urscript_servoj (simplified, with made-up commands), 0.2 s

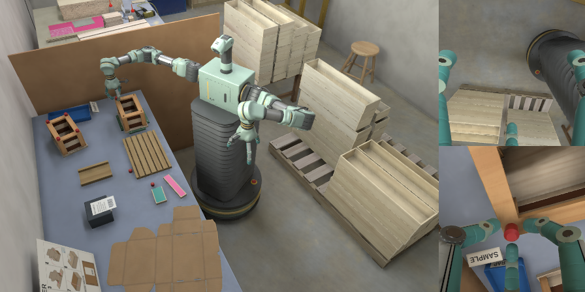R joints 103 94 -97 85 -132 119 117, 312 -660 142, 0 0 -100, 97 22 0, 35, tips 0 -25 147, 22 13 146, -22 13 147. L joints 128 65 -99 111 -117 137 -79, 381 353 320, 0 0 -100, 24 -97 0, 142, tips 0 82 147, 71 -41 147, -71 -41 147. Torso joints 308. Base. Camera 1334 869 1444, -57 -40 -72, -57 82 0
right: servoj([1.8016, 1.6480, -1.6853, 1.4813, -2.3022, 2.0749, 2.0461])
right: rq_move(193)
right: set_thumb([0.000, -0.025, 0.147])
right: set_index([0.022, 0.013, 0.146])
right: set_middle([-0.022, 0.013, 0.147])
left: servoj([2.2335, 1.1282, -1.7250, 1.9411, -2.0442, 2.3991, -1.3746])
left: rq_move(0)
left: set_thumb([0.000, 0.082, 0.147])
left: set_index([0.071, -0.041, 0.147])
left: set_middle([-0.071, -0.041, 0.147])
set_torso([0.308])
set_base([0.000, 0.000, 0.0000])

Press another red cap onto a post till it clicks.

right: rq_move(194)
right: set_index([0.022, 0.013, 0.147])
right: set_middle([-0.021, 0.013, 0.147])
set_base([0.000, 0.000, 0.0001])
